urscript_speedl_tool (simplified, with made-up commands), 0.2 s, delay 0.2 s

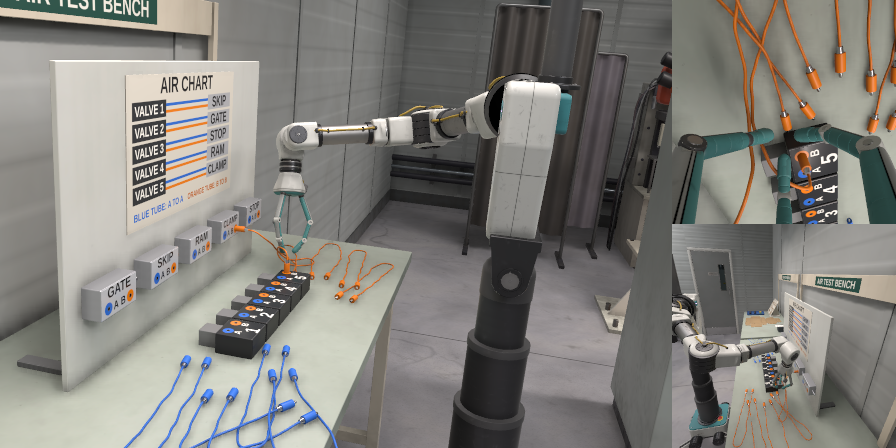R -93 520 1634, 3 95 -31, 57 -27 -78, 26, tips 0 -20 199, 17 10 199, -16 10 199. Base. Camera 607, 2 26 97, 100 -7 0

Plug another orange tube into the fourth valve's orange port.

speedl(in_tool([0.019, -0.004, 0.067, 0.15, -0.15, 0.25]), a=5)
rq_move(217)
set_thumb([0.000, 0.000, 0.000])
set_index([0.000, 0.000, 0.000])
set_middle([0.000, 0.000, 0.000])
set_base([0.000, 0.000, 0.00])
